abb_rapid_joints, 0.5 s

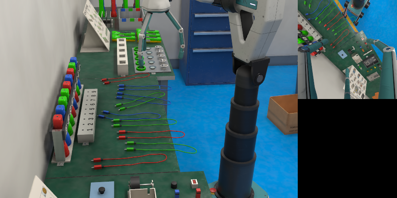R joints 101 9 -74 96 103 -106 -1, 502 104 438, 1 0 -100, -1 100 0, 145, tips 0 -78 200, 68 39 200, -69 39 200. Torso joints 451. Base. Camera 1041 1111 863, -41 -79 -45, -89 46 0
MoveAbsJ [101.5,9.3,-74.1,95.8,102.7,-106.4,-0.6], vmax, fine, tool0;
g_MoveTo 144.7;
Set_thumb [0.0,-78.3,199.8];
Set_index [68.4,39.2,199.9];
Set_middle [-68.6,39.3,199.9];
Set_torso [450.8];
Set_base [0.0,0.0,0.0];

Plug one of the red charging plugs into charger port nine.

MoveAbsJ [103.4,27.1,-82.7,112.8,106.0,-97.4,-4.0], vmax, fine, tool0;
g_MoveTo 102.4;
Set_thumb [0.0,-55.8,199.8];
Set_index [48.7,28.5,199.8];
Set_middle [-49.0,28.7,199.8];
Set_base [0.0,0.2,0.0];
